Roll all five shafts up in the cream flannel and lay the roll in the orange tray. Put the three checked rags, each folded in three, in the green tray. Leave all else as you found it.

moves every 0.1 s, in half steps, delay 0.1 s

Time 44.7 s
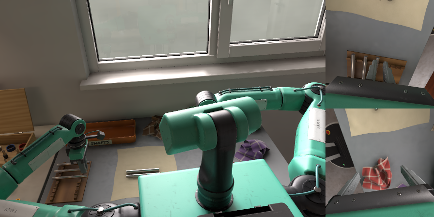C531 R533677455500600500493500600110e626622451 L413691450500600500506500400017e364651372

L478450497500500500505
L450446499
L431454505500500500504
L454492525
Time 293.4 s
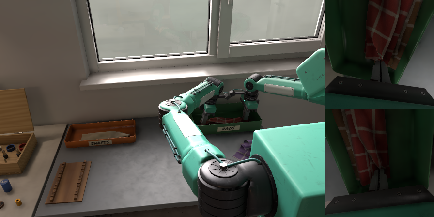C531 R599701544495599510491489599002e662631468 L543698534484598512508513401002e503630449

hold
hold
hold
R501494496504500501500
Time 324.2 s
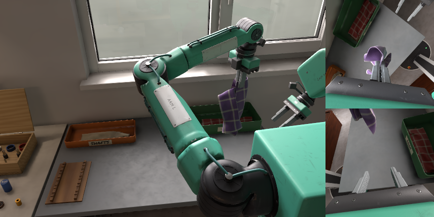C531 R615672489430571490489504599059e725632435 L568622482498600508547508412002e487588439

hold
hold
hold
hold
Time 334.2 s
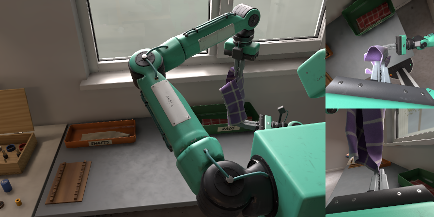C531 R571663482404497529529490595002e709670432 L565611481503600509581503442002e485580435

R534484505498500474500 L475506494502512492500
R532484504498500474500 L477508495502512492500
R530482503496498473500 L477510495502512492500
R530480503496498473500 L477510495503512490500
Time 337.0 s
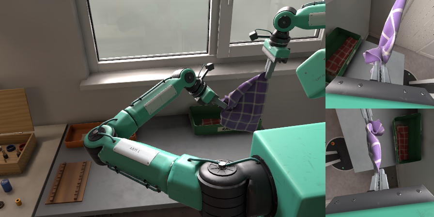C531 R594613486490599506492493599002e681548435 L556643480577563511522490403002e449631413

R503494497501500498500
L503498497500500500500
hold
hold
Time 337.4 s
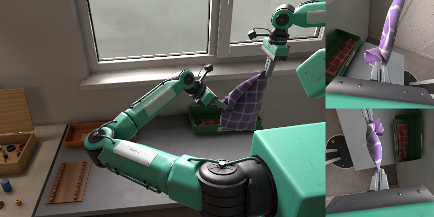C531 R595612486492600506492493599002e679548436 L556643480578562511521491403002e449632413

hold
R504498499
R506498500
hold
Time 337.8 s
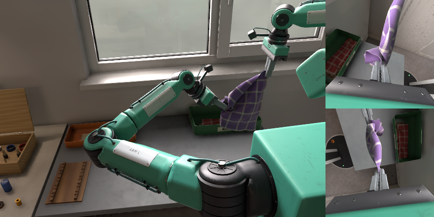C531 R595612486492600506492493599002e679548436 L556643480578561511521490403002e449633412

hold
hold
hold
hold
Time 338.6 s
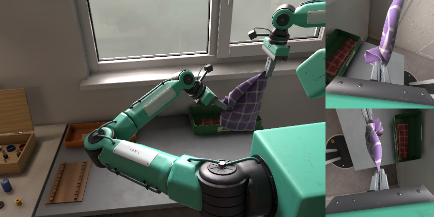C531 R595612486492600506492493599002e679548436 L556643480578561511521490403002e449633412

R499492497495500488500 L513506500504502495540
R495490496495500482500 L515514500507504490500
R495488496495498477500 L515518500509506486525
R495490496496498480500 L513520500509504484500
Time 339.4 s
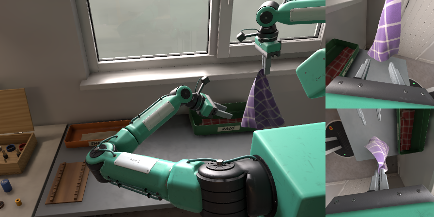C531 R593609486513599502491499600002e667546438 L560651481589544512515497401050e449644409

R499500497502500494500 L492540498507502477500
R499498497501500496500 L487542496508502475500e505558464
R499498496501500498500 L485544495508500475500e508558463
L485538495505500478500
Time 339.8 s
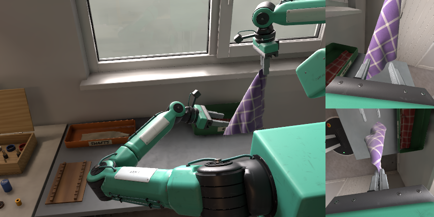C531 R592610486517599502492499600002e665547439 L557660480595527513513500401050e449657401

L489528496503500484500
R504498499500500500500 L494514498
hold
hold
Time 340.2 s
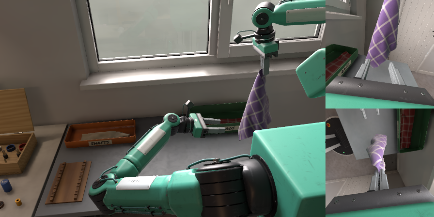C531 R592610486517598502492499600002e664547439 L555666480598517513514500401050e451665396

hold
hold
hold
L506498500
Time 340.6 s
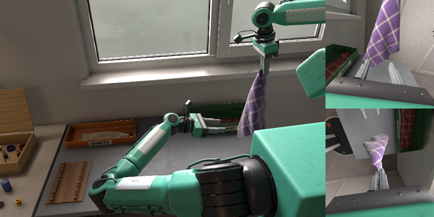C531 R593610486517598502492499600002e664547439 L555666480598518513514500401050e451665396

hold
hold
hold
hold
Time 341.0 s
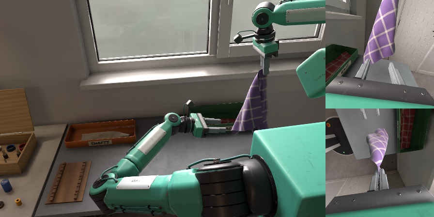C531 R593610486517598502492499600002e664547439 L556666480598518513514500401050e451665396

hold
hold
hold
hold
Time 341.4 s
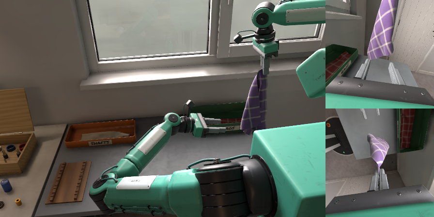C531 R593610486517598502492499600002e664547439 L555666480598518513514500401050e451665396

hold
hold
hold
hold
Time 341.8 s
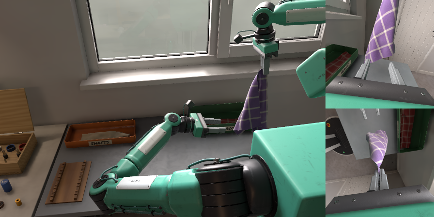C531 R593610486517598502492499600002e664547439 L555666480598518513514500401050e451665396

hold
hold
hold
hold
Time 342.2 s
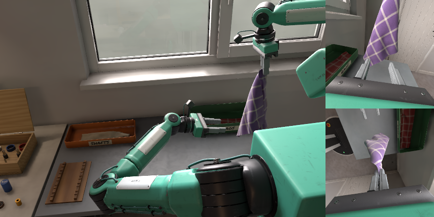C531 R593610486517598502492499600002e664547439 L555666480598518513514500401050e451665396

hold
hold
hold
hold
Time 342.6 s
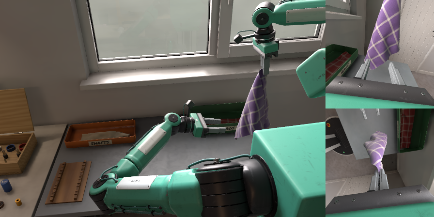C531 R593610486517598502492499600002e664547439 L555666480598518513514500401050e451665396

hold
hold
hold
hold
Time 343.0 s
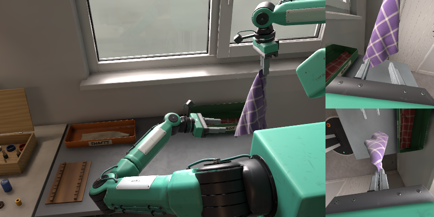C531 R593610486517598502492499600002e664547439 L555666480598518513514500401050e451665396

hold
hold
hold
hold
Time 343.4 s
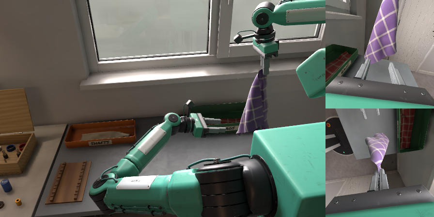C531 R593610486517598502492499600002e664547439 L555666480598518513514500401050e451665396

hold
hold
hold
hold
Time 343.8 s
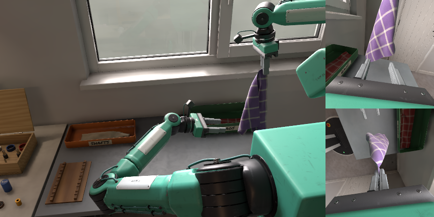C531 R593610486517598502492499600002e664547439 L555666480598518513514500401050e451665396

hold
hold
hold
hold
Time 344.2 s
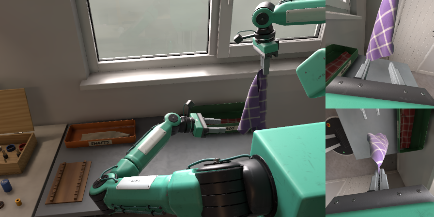C531 R593610486517598502492499600002e664547439 L555666480598518513514500401050e451665396

hold
hold
hold
hold
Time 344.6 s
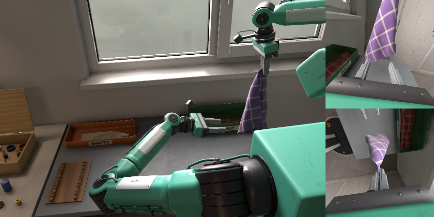C531 R593610486517598502492499600002e664547439 L555666480598518513514500401050e451665396

hold
hold
hold
hold
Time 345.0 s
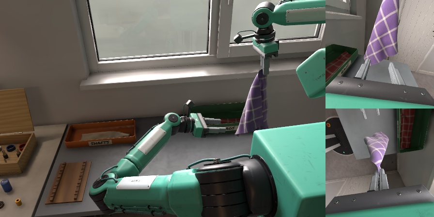C531 R593610486517598502492499600002e664547439 L555666480598518513514500401050e451665396

hold
hold
hold
hold
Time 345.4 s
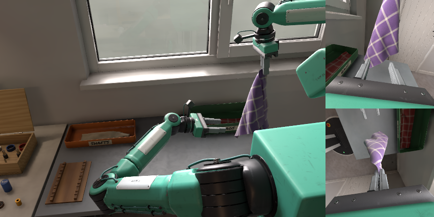C531 R593610486517598502492499600002e664547439 L555666480598518513514500401050e451665396

hold
hold
hold
hold
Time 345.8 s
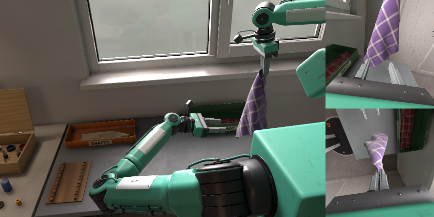C531 R593610486517598502492499600002e664547439 L555666480598518513514500401050e451665396

hold
hold
hold
hold
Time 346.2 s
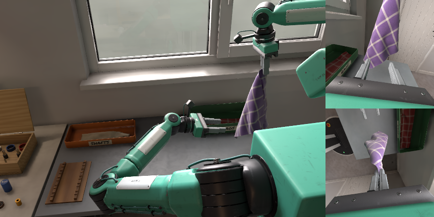C531 R593610486517598502492499600002e664547439 L555666480598518513514500401050e451665396

hold
hold
hold
hold
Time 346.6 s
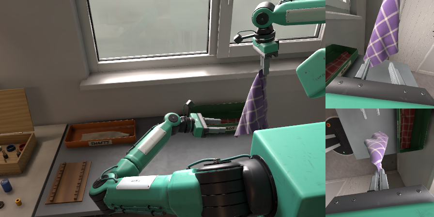C531 R593610486517598502492499600002e664547439 L555666480598518513514500401050e451665396

hold
hold
hold
hold
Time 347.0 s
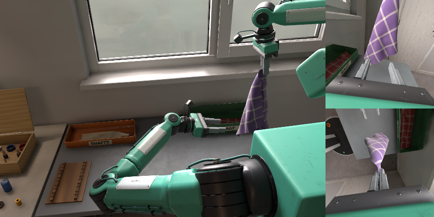C531 R593610486517598502492499600002e664547439 L555666480598518513514500401050e451665396

hold
hold
hold
hold
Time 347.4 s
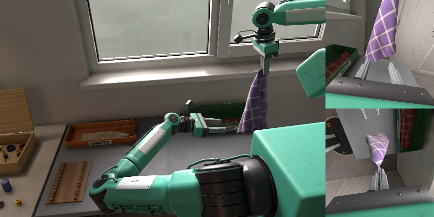C531 R593610486517598502492499600002e664547439 L555666480598518513514500401050e451665396

hold
hold
hold
hold
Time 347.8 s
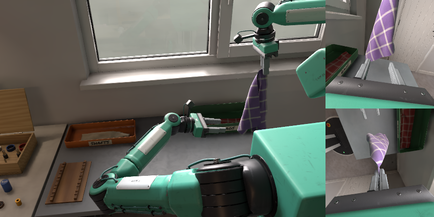C531 R593610486517598502492499600002e664547439 L555666480598518513514500401050e451665396

hold
hold
R504498499500500494500
R507498498502500486500
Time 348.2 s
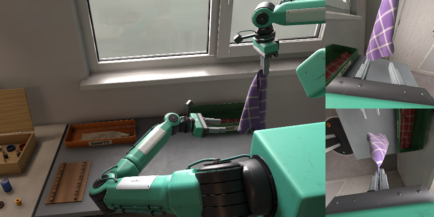C531 R593610486518598502492499600002e664547439 L555666480597518513514500401050e451665396

R509500499503500476500
R513500500505500470500
R515502500506500468500
R515500499506498468500e446494493
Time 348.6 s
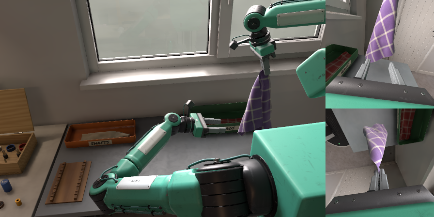C531 R594610486535593505492498600002e657545439 L555666480598518513514500401050e451665396

R515498499504498468500e444494493
R513498500504500468500e445500495
R515498500506500468500e448502498
R515498500506500468500e450504499
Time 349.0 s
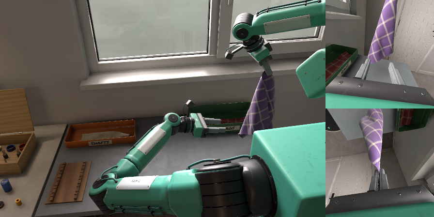C531 R597610486557582507491497600002e646544437 L555666480598518513514500401050e451665396

R513498500506500468500e450506499
R513498500503500470500e452508499
R511496499503500476500
R509498499504500482500
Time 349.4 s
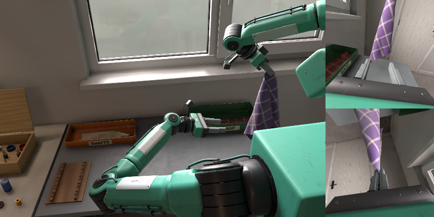C531 R599610487574566510490497599002e636544436 L555666480598518513514500401050e451665396

R505498497501498490500
hold
R503498497500500500500
hold
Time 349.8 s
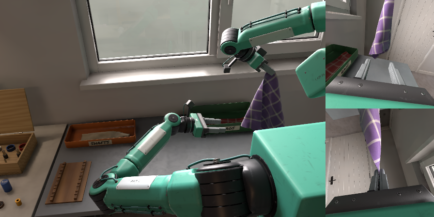C531 R600609487578561511489496599002e633545436 L555666480598518513514500401050e451665396

hold
hold
hold
hold
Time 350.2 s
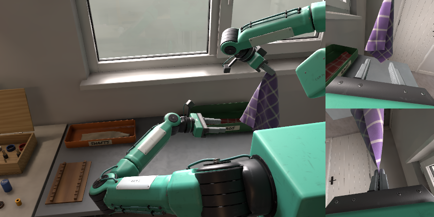C531 R600609487578561510490496599002e633545436 L555666480598518513514500401050e451665396

hold
hold
hold
hold
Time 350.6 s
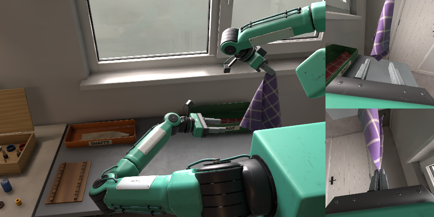C531 R600609487578561510490496599002e633545436 L555666480598518513514500401050e451665396

hold
hold
hold
hold
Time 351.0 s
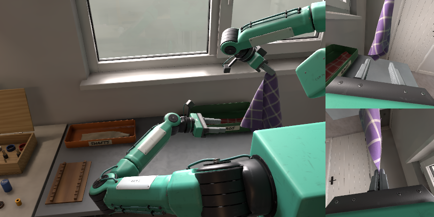C531 R600609487578561510490496599002e633545436 L555666480598518513514500401050e451665396

hold
hold
hold
hold
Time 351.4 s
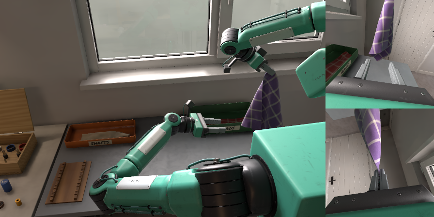C531 R600609487578561510490496599002e633545436 L555666480598518513514500401050e451665396

hold
hold
hold
hold
